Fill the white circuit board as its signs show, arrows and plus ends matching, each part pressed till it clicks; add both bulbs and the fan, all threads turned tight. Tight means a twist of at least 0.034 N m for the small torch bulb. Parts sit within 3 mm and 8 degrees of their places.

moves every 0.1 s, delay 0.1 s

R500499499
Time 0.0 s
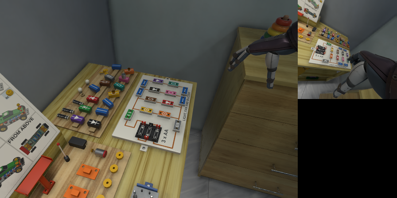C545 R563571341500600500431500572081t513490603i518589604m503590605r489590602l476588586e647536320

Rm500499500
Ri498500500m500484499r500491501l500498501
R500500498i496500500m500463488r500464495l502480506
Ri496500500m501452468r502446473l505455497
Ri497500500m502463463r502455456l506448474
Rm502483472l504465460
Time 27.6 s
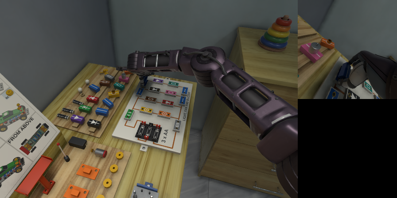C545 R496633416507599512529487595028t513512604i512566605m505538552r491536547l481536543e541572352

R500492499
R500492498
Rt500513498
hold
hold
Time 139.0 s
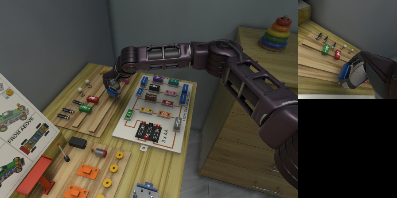C545 R468621384499600500429499570027t512511604i512565605m506536554r492534550l482534545e553570360

R521491524500523500500m500501499r500501498
R516493519500518500500
R509495510500510499500
hold
Rm500501499r499501499l500501499
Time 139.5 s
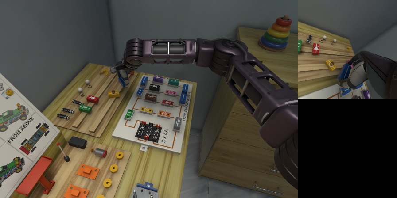C545 R475618392500600500450500586028t512511605i512565605m506537553r492534548l482534543e555570360

R500500498501500500500
hold
hold
B500501500
R500499499 B501510500
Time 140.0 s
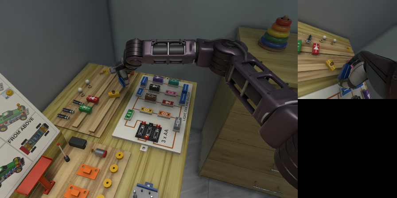C545 R475618392500600501450499587028t512511605i512565605m506538552r491535547l482535543e555570360

B504524499
B506537498
B506540498
B504532499
B502516499
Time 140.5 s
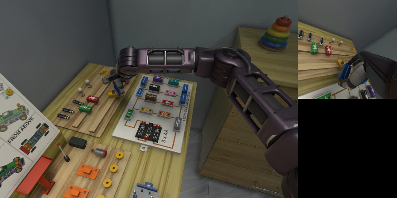C545 R471617375500600501450499587028t512511605i512565605m506538552r491535547l482535543e551570344

hold
R502502504
hold
hold
hold
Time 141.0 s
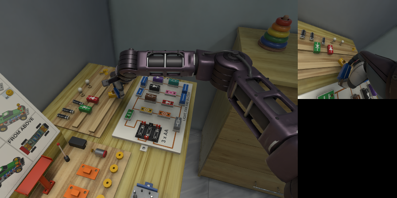C545 R472618376500600501450499587028t512511605i512565605m506538552r491535547l482535543e552570344

hold
hold
hold
hold
R507502507500508500500
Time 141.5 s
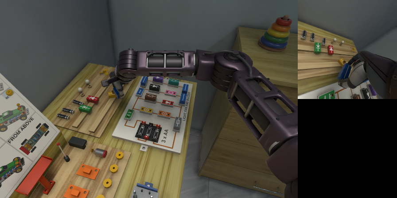C545 R472618376500600501450499587028t512511605i512565605m506538552r491535547l482535543e551570344

R515505516500516500500
R521507524500522500500
R524508528500526500500
R524508529500528500500
R524509528500528500500
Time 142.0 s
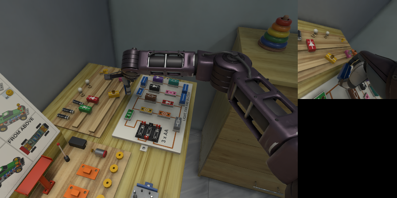C545 R482622388499600500487500599028t512511605i512565605m506538552r491535547l482535543e551571344

R524511527500527500500
R523514526500526500500
R516516518500520500500t502513498i501488498r500501500
R510517510500514500500
R504511503
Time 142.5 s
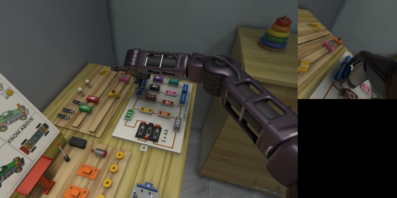C545 R492629399499600499526501597028t513512604i512565605m506538552r491536547l482535542e545574342

R502504501501502500500
hold
hold
R500501498500498499500
R500504498499497499500
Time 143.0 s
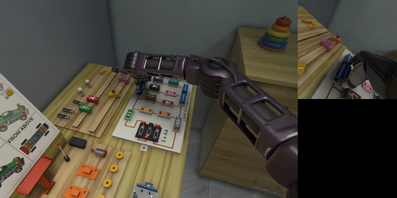C545 R492631400500600500527500596028t513512604i512565605m506538552r491536547l482535542e544574342

R500505499499498499500
R500504499
R500503499
R501504499
R501504499
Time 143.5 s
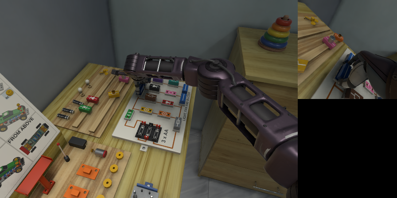C545 R492634400501600499526501597028t513512604i512565605m506538552r491536547l482535542e543575342

R500504499t500513498
hold
hold
hold
Rt500506499i501494499
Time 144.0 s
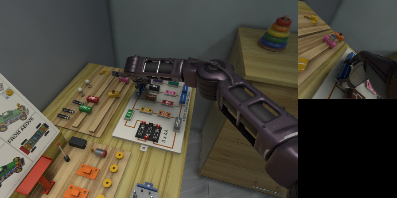C545 R492635400500600499526501597028t513511604i512565605m506538552r491536547l482535542e543576342

Rt501500500i500499500
Rt500498500i500502500
Rt500496500i500504500
Rt500496500i500504500
hold
Rt500499500i500502500m500499504r500499504l500499503
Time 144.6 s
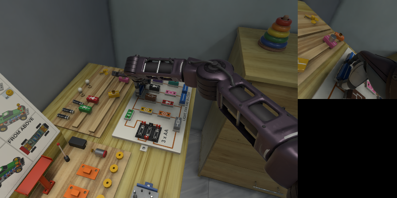C545 R492635400500600499526501597035t513507604i512570605m506538552r491536547l482535542e543576342

Rm500499505r500499503
R501496498l500499502
R501489498i500501500m500499503r500500502l500500501
R501485498m500499503l500500501
R501487499m500499504r500500503
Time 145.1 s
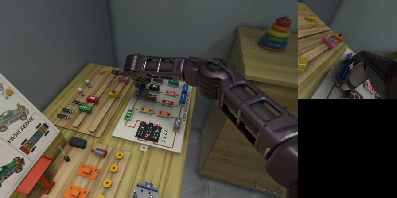C545 R492631399500600499526501597035t513507604i512571605m506537558r492535551l481534546e544575342

R500491499t499513500i500488500m500500504r500499505l501499505
Rr500499504l501499504
R499498498501500500500t500512500i501489500
R499500498t500505499i501495499
R500501499t502518496i503481495m500500498r500500498l500500499
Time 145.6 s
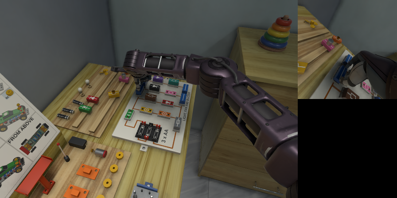C545 R492629399500600500526500597016t513520604i513559605m506536562r492534556l482533550e544574342

Rt500502499i500496499m499500500r500499500l500500501
R501503499t501517495i502483494m500500499r500500498l500500499
R500506498t499493502i498509503m500500501r500500501l500500501
R500508497m500500501
R500508496t499489503
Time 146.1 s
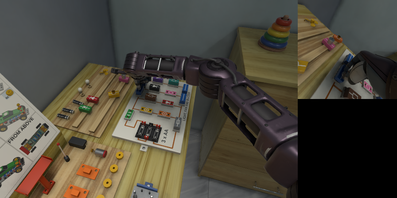C545 R492631399500600500526500597000t513530602i514547603m505536562r492534555l482533550e544575342

R500512497t499489503i498512503
R500516497t499488503i498513503
R499519497t499486503i498514503e498503498
R500519497499500499500t499484503i498515503e497502500
Rt499482503i498516503
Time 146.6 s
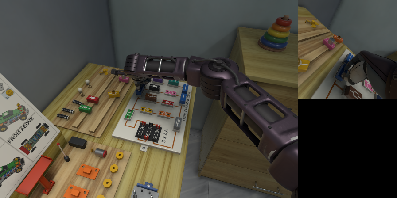C545 R491631398498600502526499597003t513529603i514552604m505536562r492534555l482533550e544574342

R500519500t499481503i498516502
Rt500480503i498517502
Rt500479502i498517502
R500516502t500477502i497519502
R501510504t500476502i497520502
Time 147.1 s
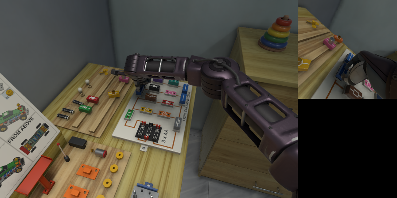C545 R491631398498600501526499597006t513526603i514553604m505536562r492534555l482533550e544574342

R501506504t500475502i497521502
R502502505t500498500i497522502
R501497504499499499500t500512500i497523502
R499490500499497499500t500515500i498519501
R490484488500491500500t500496499i501516497
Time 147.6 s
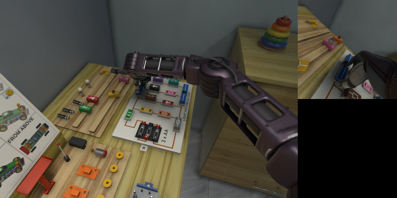C545 R491630399500600500524500597029t512515605i510575606m505536562r492534555l482533550e545574342

R477480471501483500500i502501499
R467481459500477500500i502496500
R461485454500474500500i501492501
R458487452500473500500
R459488453500473500500
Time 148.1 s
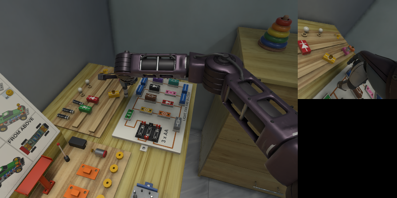C545 R474621380500600501485499599037t512506604i512574606m505536562r492534555l482533550e545571342

R465489459499477500500
R474492469499482500500
R484495481500489500500
Re498495500
R499499497
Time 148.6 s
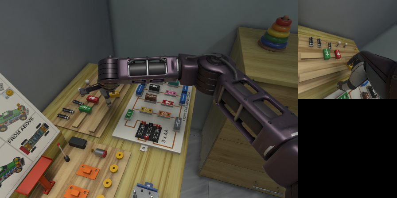C545 R462618367500600501458500591037t512505604i513573606m505536562r492534555l482533550e540570341

hold
hold
B499497501
B497490504
B493480508
B490469512
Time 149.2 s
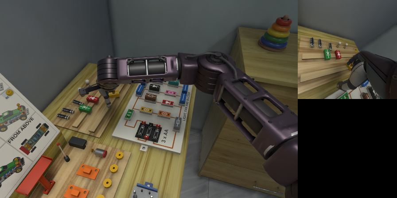C545 R462617368500600501458499591037t512505604i513573606m505536562r492534555l482533550e541570344

B487459515
B484451518
B482445521
B482443522
B482442522
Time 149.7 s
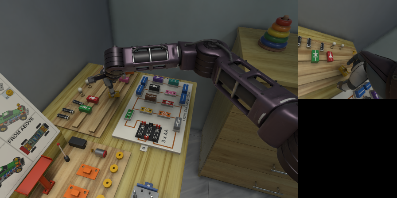C545 R464618384500600500452500588037t512505604i513573606m505536562r492534555l482533550e543570366

B481442523
B482444522
B484450519
B486457516
B489466513
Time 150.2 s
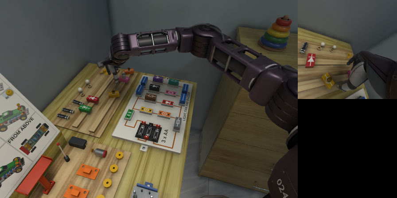C545 R463618402500600500446500584037t512505604i513573606m505536562r492534555l482533550e545570390

B492476509
B496487505
hold
hold
hold
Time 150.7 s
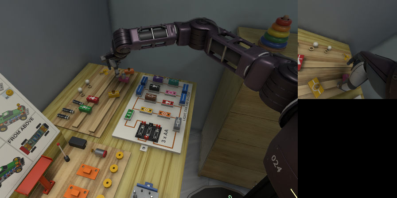C545 R463618408500600500444500583037t512505604i513573606m505536562r492534555l482533550e544570395

R501500501
hold
hold
hold
R494501489500495500500
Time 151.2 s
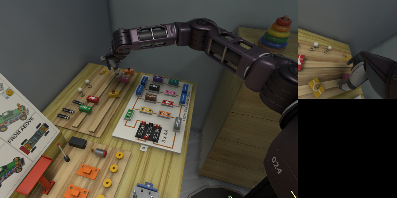C545 R463618408500600500444500583037t512505604i513573606m505536562r492534555l482533550e544570395

R487504478500489500500
R478507465500482500500
R472509456500477500500
R468510451500474500500
R467511449500474500500
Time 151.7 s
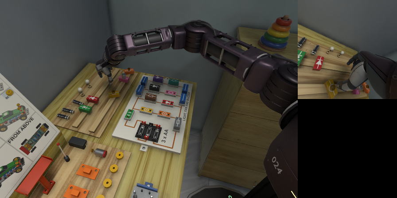C545 R453621393501600501423500564037t512505604i513573606m505536562r492534555l482533550e536572390

R469512451500474501500
R472514455500476501500e478505480
R481515469500483501500
R490516483500490500500
R497511494
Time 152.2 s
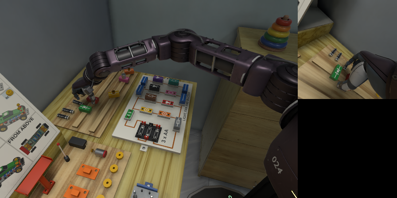C545 R439629372500600501405500530037t512505604i513573606m505536562r492534555l482533550e526575382

hold
R501499499
hold
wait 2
R501504500
R501509500499499501500
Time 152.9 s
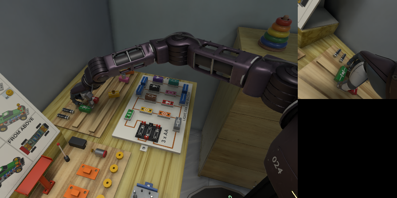C545 R438631371500600501404500528037t512505604i513573606m505536562r492534555l482533550e526576381

R501512499
R501511500500500500500t500505501i500496500
R501508499
R501505499t500504500i500496500
Rt500502500i500496500
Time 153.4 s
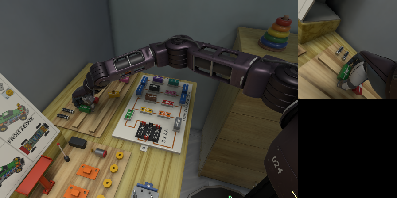C545 R438636371500600500404500528032t512509605i513570606m505536562r492534555l482533550e525578381

Rt500502500i500496500
Rt500503500i500495500
Ri500499500
Ri500496499
Rt501507499i501492499m500500498r500500498l500500498
Rt501511498i502487498m500500497l501500498
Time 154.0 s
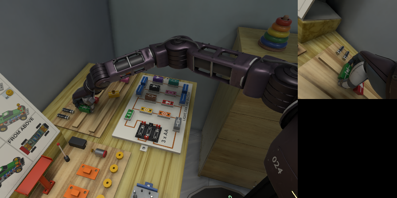C545 R438637371500600500404500528028t512511605i512567605m505536562r492534555l482533550e525578381

Rr500500497
Rt501513498i501487498m500500497l501500498
Rm500500497r500500498
Rr500500498l500500498
R501498499m500500497r500500498l500500498
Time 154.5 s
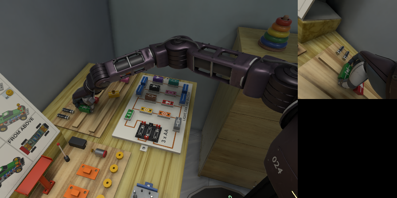C545 R438637371500600500404500528027t513512604i513565605m505537558r492534552l483533547e525578381

R501491499
R502482499500499500500m500500498r500500498l500500498
R507476499500492500500m500500498r500500498
R514476498500485500500
R522483498500477500500
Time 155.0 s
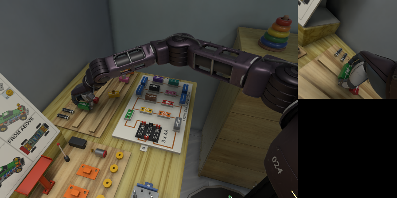C545 R440630371500600500402500521027t513512604i513565605m505537554r492534549l482533545e529575384

R528492497500472500500m500501499r500501499l500501499
R531498496500469500500
R531499495500469500500
R532500495499469500500
R532501496499469500500r500501499l500501499
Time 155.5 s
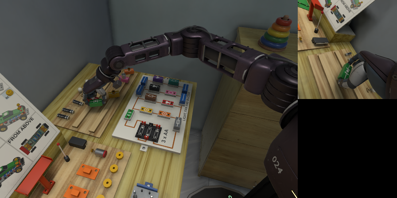C545 R454627370500600501404500471027t513512604i513565605m505538553r492534548l482534544e541575394

R532501496500468499500
R531501496500469499500
R531501496500469499500
R532501496499468500500
R532501495499468499500
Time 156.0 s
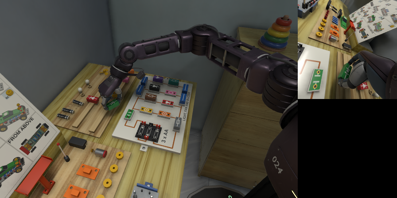C545 R470627368499600501434500425027t513512604i513565605m505538553r492535547l482535543e549576397

R530503495500470499500e506497503
R525507496500475499500
R518510498500481499500
R510508499500490499500
hold
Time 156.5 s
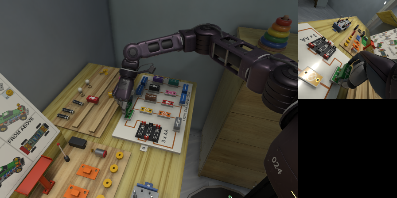C545 R482630367500600500472500404027t513512604i513565605m505538553r492535547l482535543e550576398

hold
hold
R500502498500500501500
R500505498
R501506498
R501505499
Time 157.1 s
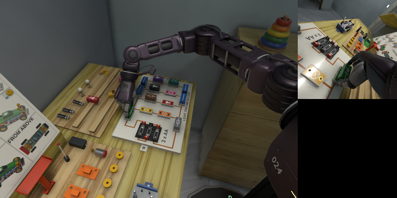C545 R482632366499600500473500404027t513512604i513565605m505538553r492535547l482535543e550576398

R501504499
R500504499
R500504499
R500504499
R501502499501500501500
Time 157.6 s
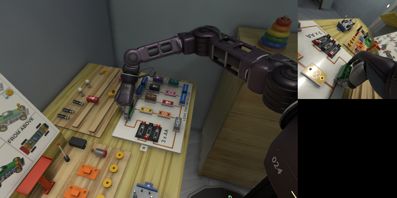C545 R482635366499600500473500404027t513512604i513565605m505538553r492535547l482535543e550577398

Rt499513498r499501499
hold
hold
Rt501509499i501490499
Rt501503500i500497500
